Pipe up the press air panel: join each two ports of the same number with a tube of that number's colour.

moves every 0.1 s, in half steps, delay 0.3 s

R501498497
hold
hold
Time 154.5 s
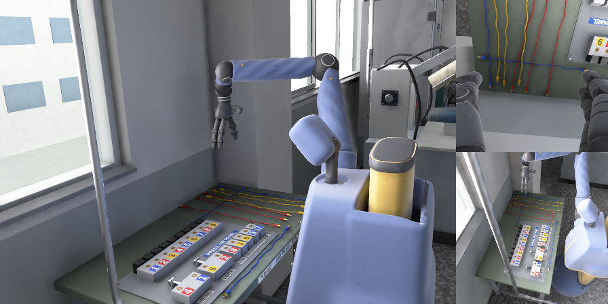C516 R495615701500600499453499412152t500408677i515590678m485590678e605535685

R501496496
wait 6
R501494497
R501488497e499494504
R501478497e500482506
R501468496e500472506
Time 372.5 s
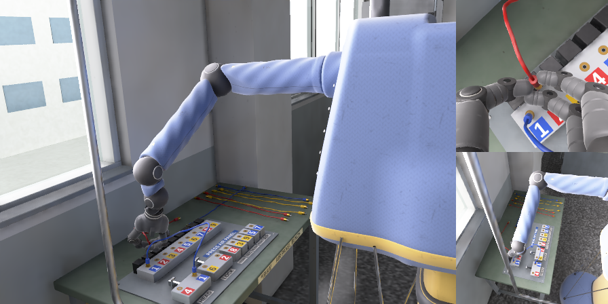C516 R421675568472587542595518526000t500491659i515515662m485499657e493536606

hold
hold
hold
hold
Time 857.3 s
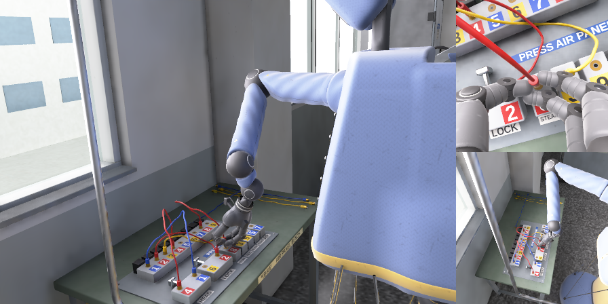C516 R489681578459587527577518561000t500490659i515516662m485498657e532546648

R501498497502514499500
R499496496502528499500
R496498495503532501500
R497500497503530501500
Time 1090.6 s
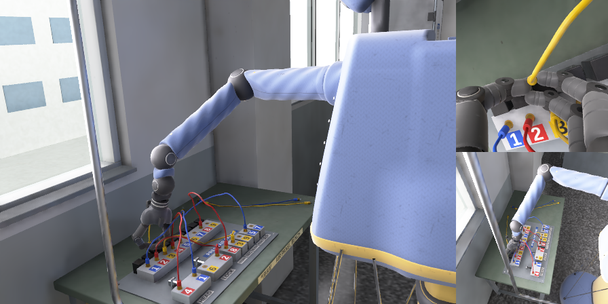C516 R421682578470595509582521553000t500487660i515515661m485501657e516544634

Rt500522483i500478486m500489492
Rt500524482i500476485m500489492
R503498497
hold
Ri500475485m500489492
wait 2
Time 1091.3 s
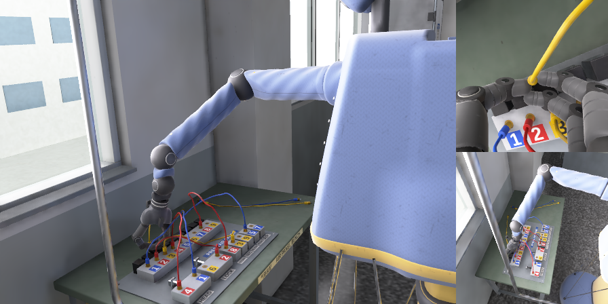C516 R421682578470595510582521553000t500488660i515516661m485499656e516544634

R503494495
R503490495
R503486497
R501480502502502499500t500523483m500490493
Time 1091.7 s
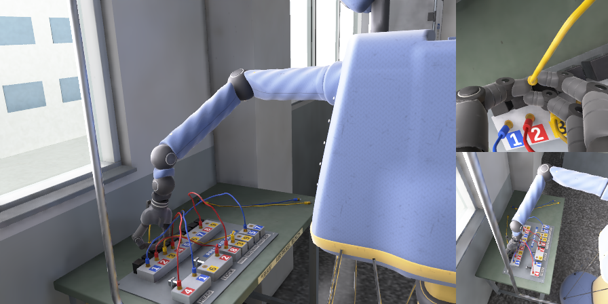C516 R421682578470595510582521553000t500488660i515516661m485499657e516544634

R491476519506510500500t500520486i500478488m500492495
R483476541508520500500t500517488i500480489m500495496
R489476566510530497500t500513491i500483491m500498498
R504478587510536497500t500512492i500484492
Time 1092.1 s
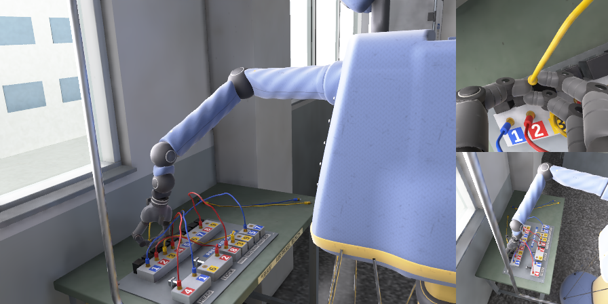C516 R420678580470595512584520551000t500488660i515516661m485499657e515542634

R528486592506536498500t500514490i500483491m500497497e519492521
R549492590504532499500t500514491e533496534
R561496569506528500500
R569500546509524501500m500497498
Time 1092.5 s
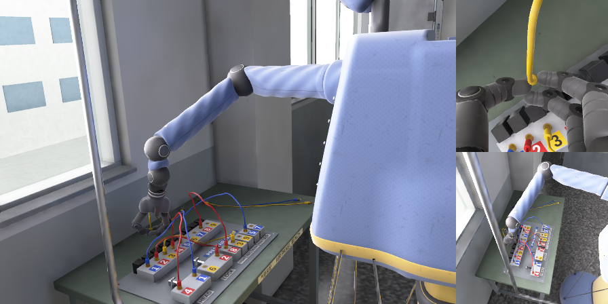C516 R422675598477594524594516529000t500488661i515516661m485499657e517539636

R568504517511518503500t500515490i500482491m500496497
R563504495513514502500t500518487m500494496
R555502487513510500500t500520485i500480490m500492494
R540500488509506501500t500522483i500478488m500491493
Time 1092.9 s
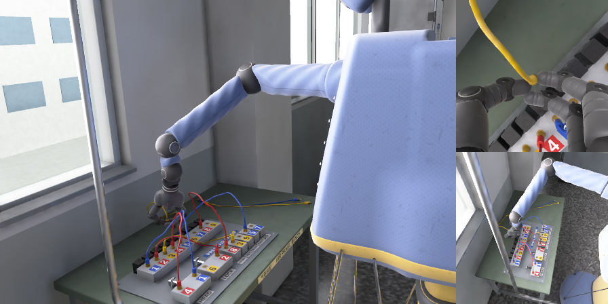C516 R436675610480592532598517512000t500488661i515516661m485499657e525539642

R524500490504504501500t500524481i500476487m500489492e492498496
Rt500521484i500478489m500491494
Rt500518487i500481491m500494496
Rt500514489i500484492m500497497
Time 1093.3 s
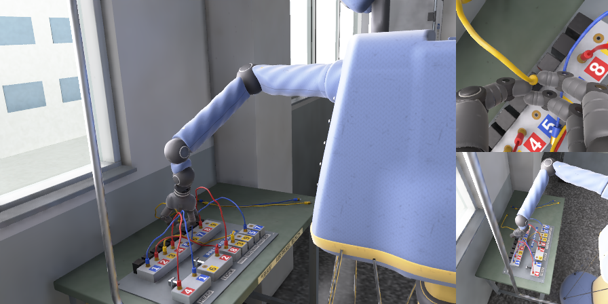C516 R445676608480590539598518508000t500489661i515516662m485499657e524539642

Rt500513491i500485494m500498498
hold
hold
hold
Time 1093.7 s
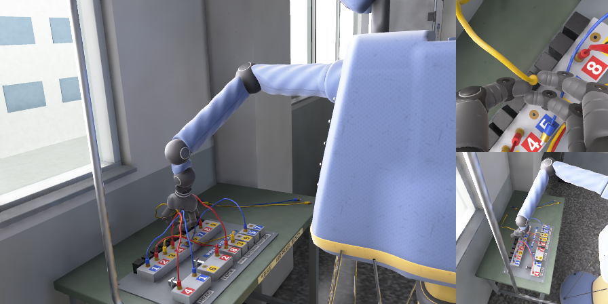C516 R445676608481590539598518508000t500488661i515516662m485499657e524539641

hold
hold
hold
hold
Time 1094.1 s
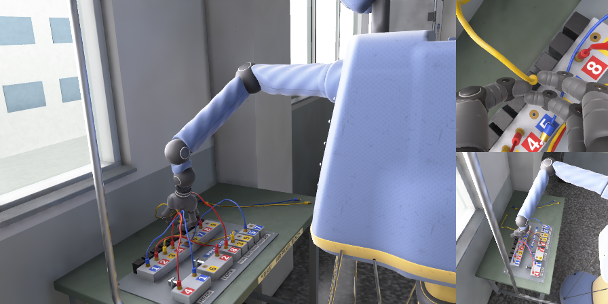C516 R445676608481590539598517508000t500488661i515516662m485499657e524539641

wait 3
R512500486494500494500
R523506472488500487500
R528510468485502484500
R527512471485502484500
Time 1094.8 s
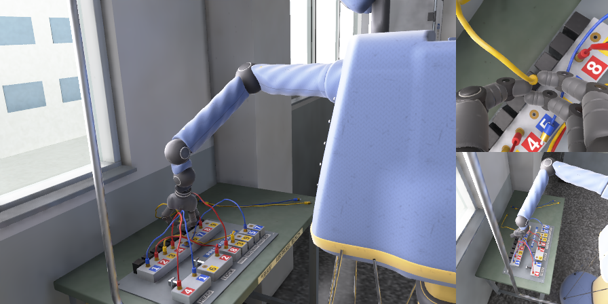C516 R445676608482590539598517508000t500488661i515516662m485499657e524539642

R517514480491500490500t500515489i500483492m500495497
R506514492497500497500
R501508497t500513491i500485493m500497498
R501500497
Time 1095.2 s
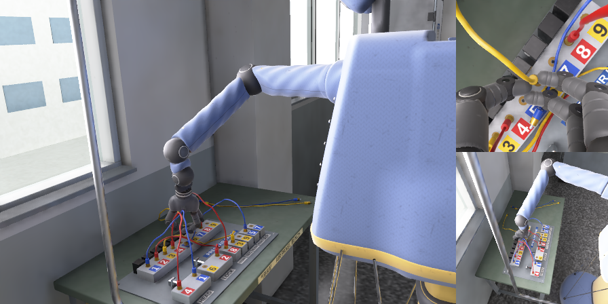C516 R451679601492595529600506505000t500488661i515516662m485499657e525541642

hold
hold
hold
R499498496
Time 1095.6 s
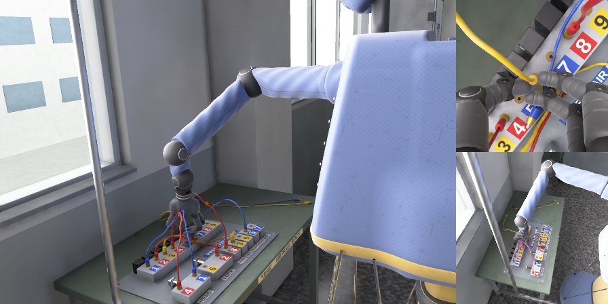C516 R452681601493596528600506505000t500488661i515516662m485499658e524542642

R499500496
R501502497
R501502497
R501502497t500514490i500484492m500496497
R501502497t500516488i500482491m500495496
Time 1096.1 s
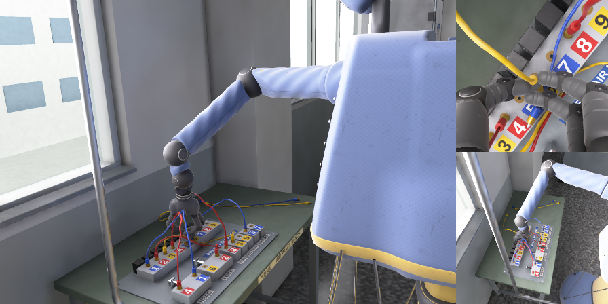C516 R451681601493596528600506505000t500488661i515516662m485499658e524543642

R501504497t500518486i500481490m500493495
Rt500521484i500479488m500491493
R504504499t500522482i500477487m500490492
R503506497t500524480i500475485m500488491
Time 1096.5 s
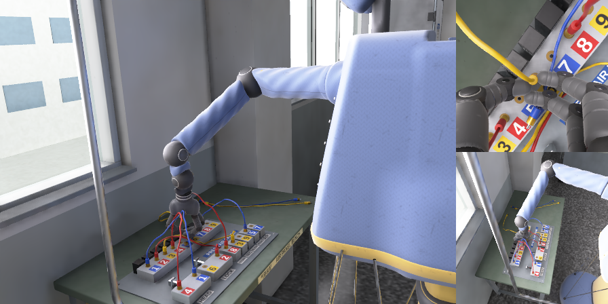C516 R451681601493596528600506505000t500488661i515516662m485499657e524543642

R501506497t500524481i500475486
R501506497
hold
hold
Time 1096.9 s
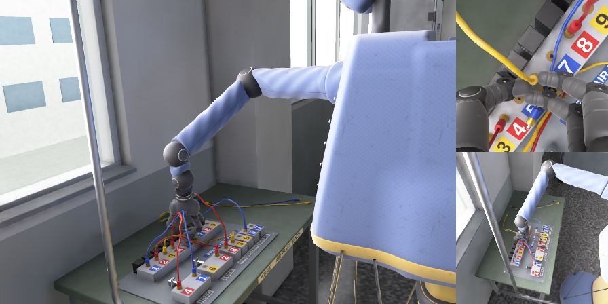C516 R451682601493596528600506505000t500489660i515516662m485498657e524543642

hold
R501502497
R501498497
hold
R501500497
R501502497
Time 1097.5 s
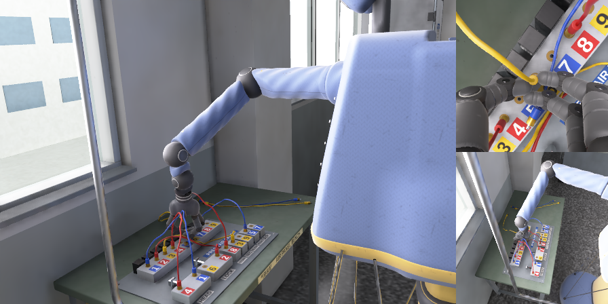C516 R451682601493596528600506505000t500489661i515516662m485498657e524543642

R501504497
hold
R501506497
hold
R503506497
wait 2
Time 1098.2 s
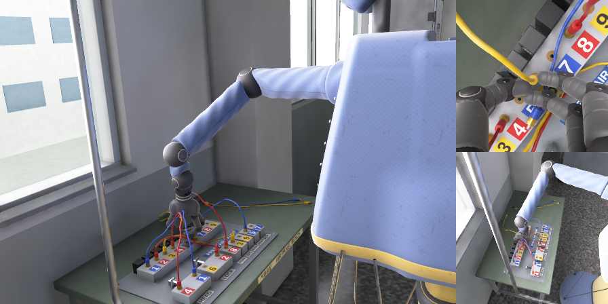C516 R451682601493596528600506505000t500489660i515516662m485498657e524543642

hold
R503506497
hold
R505506496
hold
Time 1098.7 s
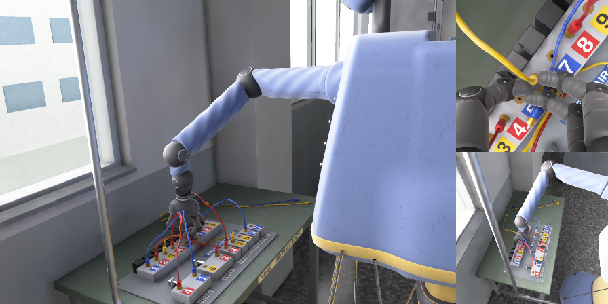C516 R451682601493596528600506505000t500489660i515516662m485498657e524543642

R503506497
R503506497
hold
hold
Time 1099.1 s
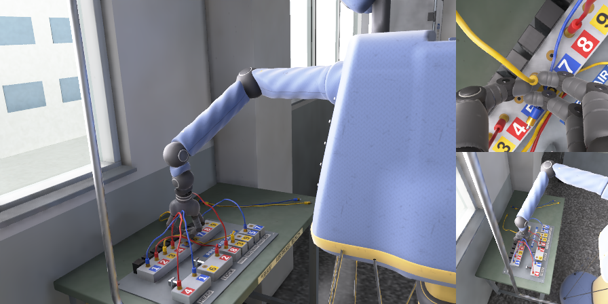C516 R451682601493596528600506505000t500489660i515516662m485498657e524543642

hold
R501504497
hold
R499504498
R499506498
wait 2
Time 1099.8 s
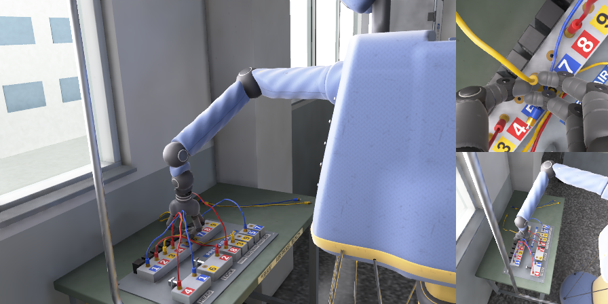C516 R451682601493596528600506505000t500489660i515516662m485498657e524543642

hold
hold
Ri500474484
Rt500526479i500472483m500487490
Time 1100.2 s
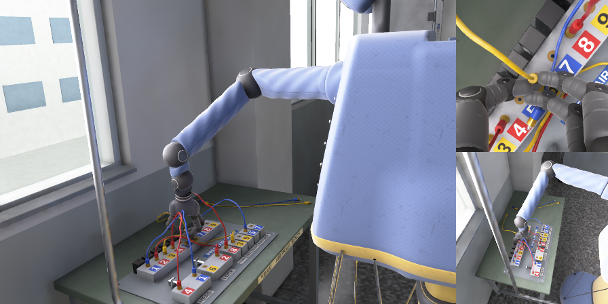C516 R451682601493596528600506505000t500489660i515516662m485498657e524544641

R505504494497500499500i500472482m500487489
hold
R506504494497500499500i500471482m500487489
R506506494
R506506494497500499500
hold
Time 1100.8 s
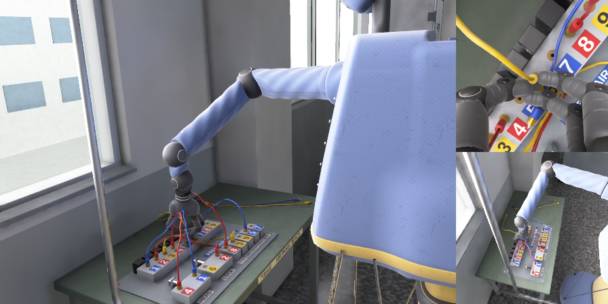C516 R451682601494596527600505505000t500489660i515516662m485498657e524544642

R502504499t500504498i500499502m500503502
R499500498t500508495i500497500m500499500
hold
Rt500504497i500499500m500500501
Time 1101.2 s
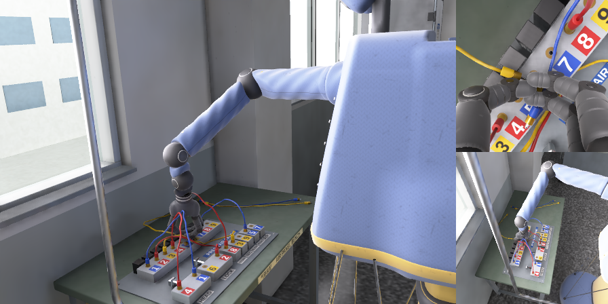C516 R452683600494596526600504505000t500495657i515502656m485500655e525545642

Rt500502498i500501501m500502502
hold
Rt500503497m500501501
Ri500499500
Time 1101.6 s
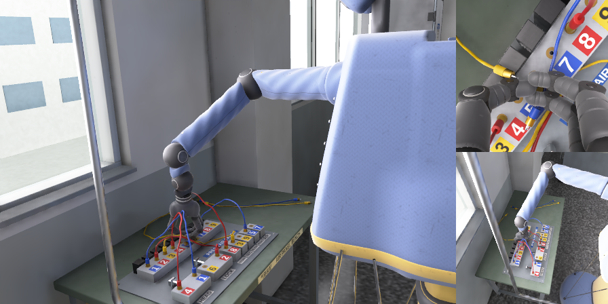C516 R452684600494596526600504505000t500494658i515504658m485502657e524545642

Rt500502498i500500499m500501501
Rt500501498i500501500m500502501
Rt500500498m500503501
Ri500501501m500504502
Rt500499499i500502501m500504502
Rt500498500m500505503
hold
Ri500501501
R503488497494502500500t500498500i500503501m500503501
R505476494485506498500t500492501i500507501m500508501
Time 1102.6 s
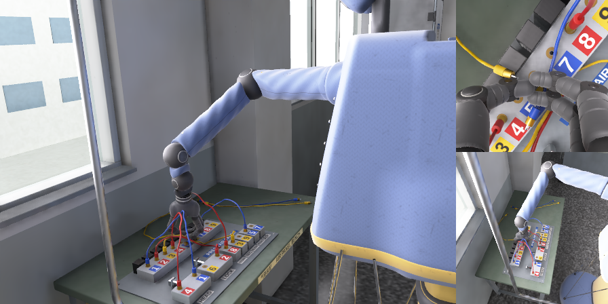C516 R452684600494596526600504505000t500492658i515507658m485506658e524545642

R505472496483510499500t500488501i500511501m500512501
R509476501481514500500i500510500
R510486505483522499500i500506500m500506500
R512496511485528500500
